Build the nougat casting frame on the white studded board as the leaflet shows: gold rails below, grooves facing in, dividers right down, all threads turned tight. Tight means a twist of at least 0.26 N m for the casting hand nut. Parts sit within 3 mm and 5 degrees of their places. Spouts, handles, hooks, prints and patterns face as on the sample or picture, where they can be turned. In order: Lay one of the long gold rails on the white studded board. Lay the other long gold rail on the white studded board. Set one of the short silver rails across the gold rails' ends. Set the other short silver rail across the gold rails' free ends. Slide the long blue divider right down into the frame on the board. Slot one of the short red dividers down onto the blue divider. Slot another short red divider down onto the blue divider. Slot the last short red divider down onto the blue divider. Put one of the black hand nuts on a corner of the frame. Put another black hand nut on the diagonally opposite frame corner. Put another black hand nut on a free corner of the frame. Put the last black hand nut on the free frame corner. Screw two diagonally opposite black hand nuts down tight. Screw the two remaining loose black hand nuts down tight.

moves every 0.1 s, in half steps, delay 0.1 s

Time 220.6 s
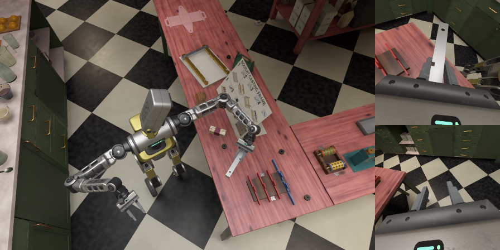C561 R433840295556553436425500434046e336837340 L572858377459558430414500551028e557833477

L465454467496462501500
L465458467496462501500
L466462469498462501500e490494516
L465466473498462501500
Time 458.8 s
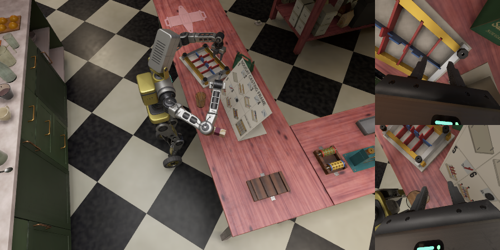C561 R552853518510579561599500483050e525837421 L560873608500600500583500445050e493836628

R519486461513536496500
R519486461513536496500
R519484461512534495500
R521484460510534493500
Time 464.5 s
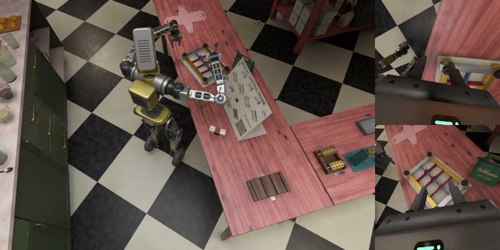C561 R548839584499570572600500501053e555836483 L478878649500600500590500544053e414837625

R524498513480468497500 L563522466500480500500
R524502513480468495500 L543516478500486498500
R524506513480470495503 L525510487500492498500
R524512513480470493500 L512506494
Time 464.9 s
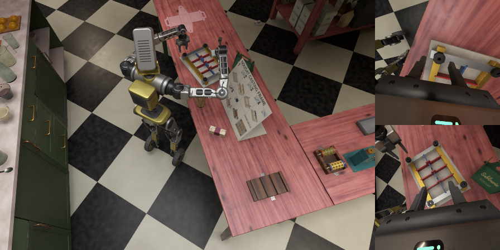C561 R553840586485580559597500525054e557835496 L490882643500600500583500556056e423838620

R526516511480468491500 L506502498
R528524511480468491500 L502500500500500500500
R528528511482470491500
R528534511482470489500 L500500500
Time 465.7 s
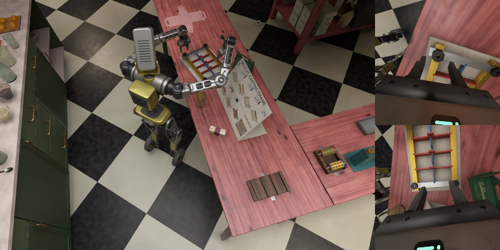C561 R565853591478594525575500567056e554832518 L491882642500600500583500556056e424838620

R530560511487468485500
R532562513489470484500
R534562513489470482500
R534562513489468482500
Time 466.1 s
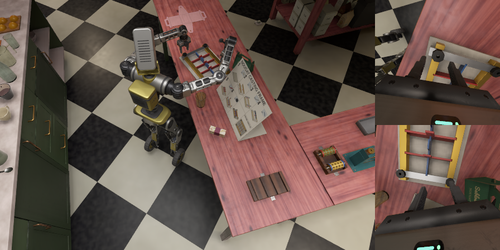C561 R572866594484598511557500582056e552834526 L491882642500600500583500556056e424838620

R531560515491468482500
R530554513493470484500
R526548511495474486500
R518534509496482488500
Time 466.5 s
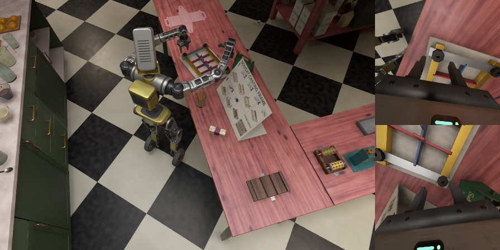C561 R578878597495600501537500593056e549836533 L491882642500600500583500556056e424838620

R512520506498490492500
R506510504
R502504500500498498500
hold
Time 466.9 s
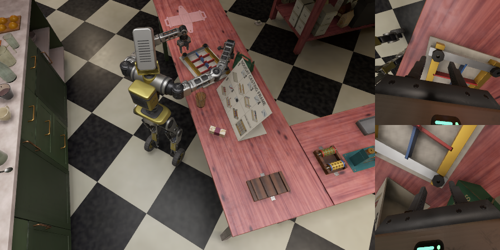C561 R580882598500600500530500595056e548837534 L491882642500600500583500556056e424838620

R500500500
hold
hold
R500500500500476500500
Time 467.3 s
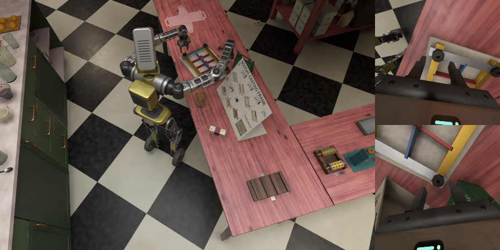C561 R580882598500600500530500595056e548837534 L491882642500600500583500556056e424838620

R500500500500450500500
R500500500500428500500
R500500500500416500500
R500498500500422500500
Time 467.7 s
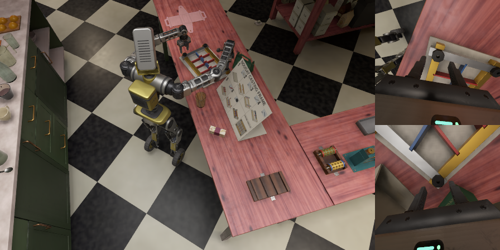C561 R580882598500600500490500599056e548837534 L491882642500600500583500556056e424838620

R500502500500438500500 L500502500
R502514500500464500500 L500514500
R502530500 L500530502
R502544502500498500500 L500544502500502500500
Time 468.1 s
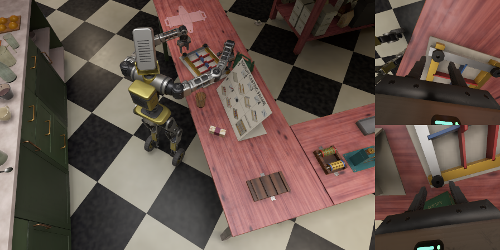C561 R581884598500600500454500589056e549838534 L491884642500600500583500556056e424840620

R502550502 L500550502
R502542502500498500500 L500542502
R500530502 L500530502
R500516500 L500516500
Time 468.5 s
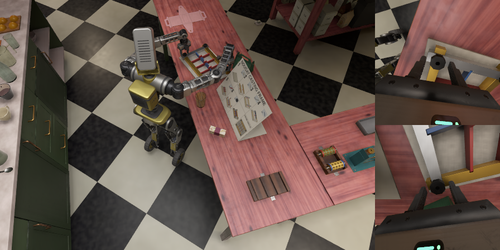C561 R581893598500600500453500588056e548842534 L491894643500600500583500556056e423844620

hold
hold
R500498500500500500460 L500498500500502500460
R500498502500500500460 L500498500500502500460
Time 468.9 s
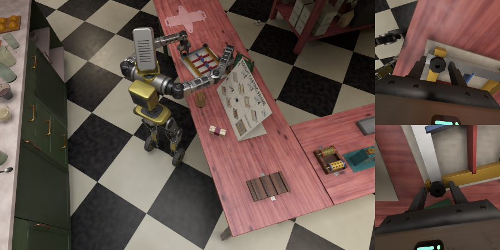C561 R581895598500600500453500588056e548842534 L491895643500600500583500556056e423845620

R500500502500500500460 L500500500500500500460
R500500500500500500490 L500500500500500500490
R500500500500502500490 L500500500500504500490
R500500500500512500490 L500500500500526500490
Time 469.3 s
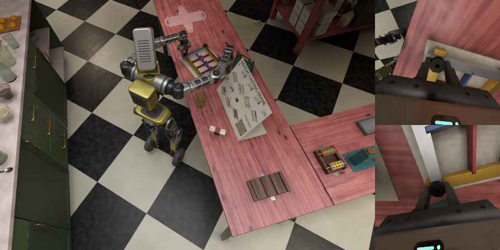C561 R581895598500600500453500588035e548842534 L491895643500600500584500555035e423844620

R500500500500524500500 L500502500500552500500
R500502500500536500500 L500502500500578500500
R500502500500544500500 L500502500500594500500
R500502500500546500500 L500502500500602500500
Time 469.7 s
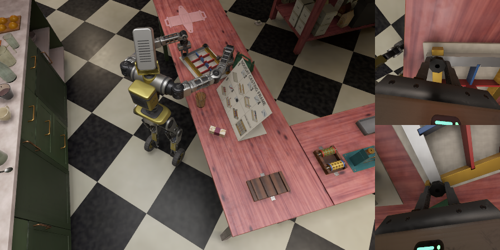C561 R581895598500600500472500596035e548842534 L492895643500600500599500514035e423844620

R500502500500546500500 L500502500500604500500
R500502500500548500500 L500502500500606500500
R500502500500548500500 L500502500500606500500
R500502500500546500500 L500502500500606500500
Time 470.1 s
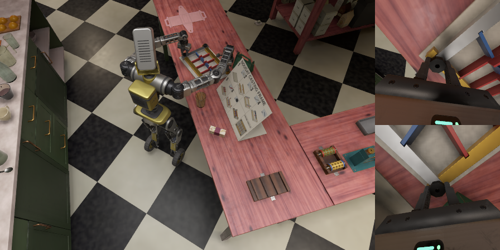C561 R581895598500600500507500600035e548842534 L492895643500600500580500441035e423843620

R500502500500546500500 L498502500500604500500
R500502502500548500500 L498502500500604500500
R500502500500548500500 L498502500500604500500
R500502500500546500500 L498502502500606500500
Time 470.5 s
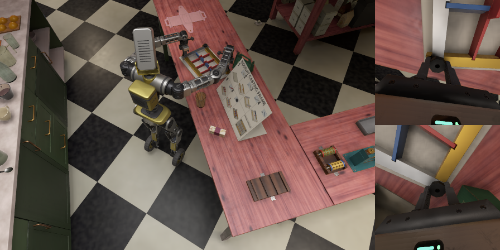C561 R581895598500600500541500591035e548843534 L492895643500600500516500401035e423842620

R500502500500546500500 L498502502500606500500
R500502500500548500500 L498502502500604500500
R500502502500548500500 L498502502500604500500
R500502502500548500500 L498502502500604500500
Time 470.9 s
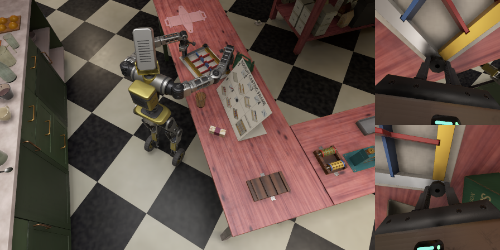C561 R581895598500600500570500572035e548843535 L492895643500600500442500418035e423842620

R500502502500546500500 L498502502500606500500
R500502500500546500500 L500502502500606500500
R500502500500548500500 L500502502500604500500
R500502502500548500500 L500502502500604500500
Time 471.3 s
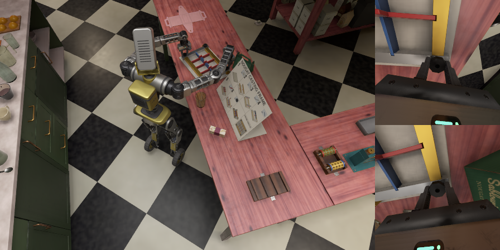C561 R581895598500600500590500544035e548843535 L492895642500600500402500483035e423841620

R500502502500546500500 L500502502500606500500
R500502502500546500500 L500502502500606500500
R500502502500546500500 L500502502500602500500
R500502502500540500500 L500502502500586500500
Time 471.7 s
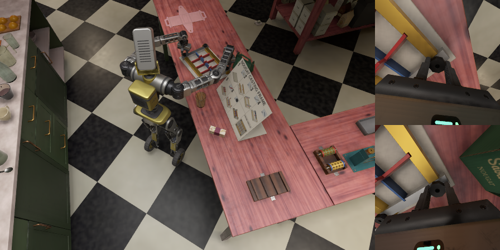C561 R581895598500600500600500510035e548843535 L491895643500600500418500557035e423841620

R500502502500530500500 L500502502500568500500
R500502502500516500500 L500502502500540500500
hold
hold
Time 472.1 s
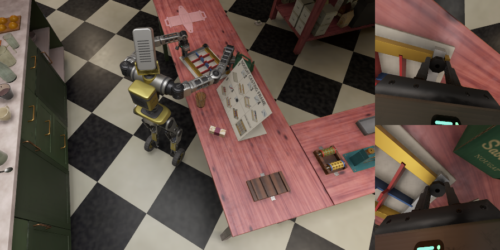C561 R581895598500600500600500492035e548843535 L491895643500600500447500585035e423840620

hold
R500502502500500500515 L502502502500500500515
hold
hold
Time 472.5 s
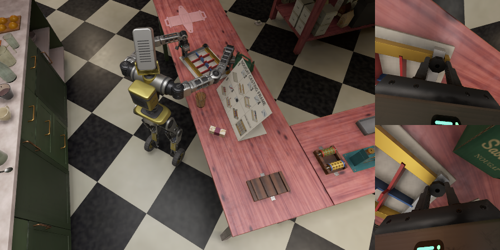C561 R581895598500600500600500492050e548843535 L492895643500600500447500585050e423840620

hold
R500500498500494500500 L500500498500486500500
R502500498500484500500 L500500500500460500500
R502500500500472500500 L500500500500434500500
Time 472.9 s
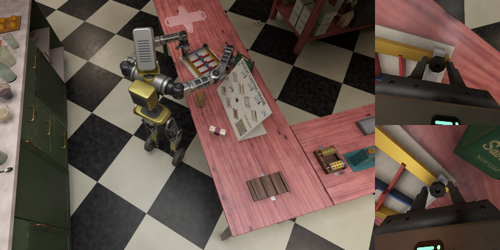C561 R581895598500600500600500495050e548843535 L492895643500600500441500581050e423841620

R500500500500462500500 L500500500500412500500
R500500500500458500500 L500500500500400500500
R500500500500456500500 L500500500500396500500
R500498500500456500500 L500500500500396500500
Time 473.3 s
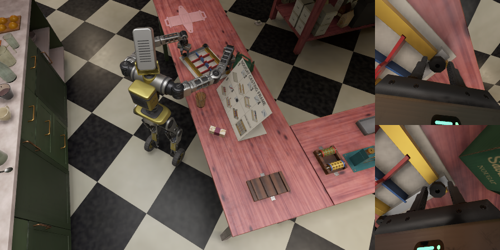C561 R581895598500600500597500523050e548843535 L492895643500600500404500528050e423841620

R500498500500456500500 L500500500500396500500
R500500500500456500500 L500500500500396500500e500512498
R500500500500456500500 L500500500500396500500
R500500500500456500500 L500500500500396500500
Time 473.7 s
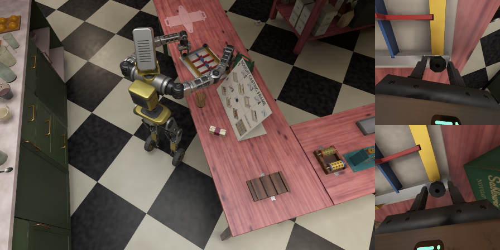C561 R581895598500600500585500553050e548842535 L492895643500600500412500453050e423842620

R500502500500456500500 L500500500500396500500
R500500500500456500500 L500500500500396500500
R500500500500456500500 L500500500500394500500
R500498500500456500500 L500500500500394500500
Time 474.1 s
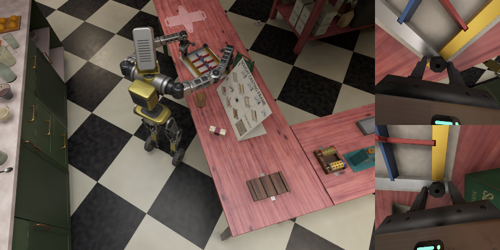C561 R581895598500600500563500578050e548842535 L492895643500600500470500405050e423843620

R500500500500456500500 L500500500500396500500
R500500500500456500500 L500500500502396500500
R500500500500456500500 L500500500502396500500
R500500500500456500500 L500500500500396500500
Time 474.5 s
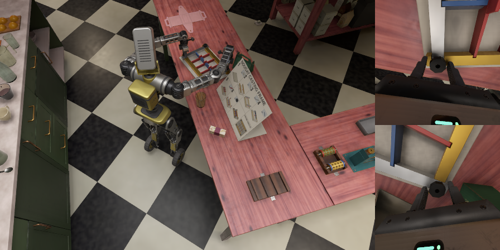C561 R581895598500600500534500594050e548842534 L492895643500600500545500411050e423843620

R500500500500456500500 L500500500500396500500
R500500500500456500500 L500500500500396500500
R500498500500456500500 L500500500500396500500
R500498500500456500500 L500500500500396500500
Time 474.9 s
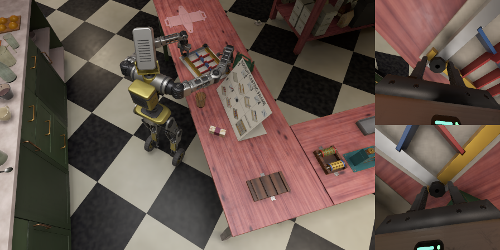C561 R581895598500600500501500600050e548842534 L492895643500600500595500468050e423844620

R500500500500456502500 L500500500500396500500
R500500500500456502500 L500500500500394500500
R500500500500456500500 L500500500500394500500
R500500500500456500500 L500500500500396500500
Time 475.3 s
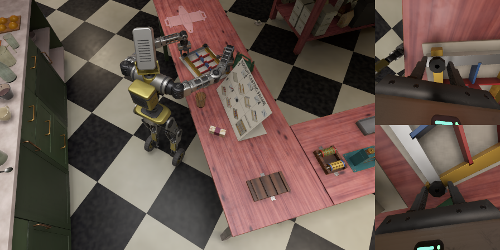C561 R581895598500600500469500595050e548842534 L492895643500600500590500544050e424845619

R500500500500456500500 L500500498500396500500
R500500500500460500500 L500500500500406500500
R500500500500466500500 L500498500500422500500
R500500500500478500500 L500498500500446500500
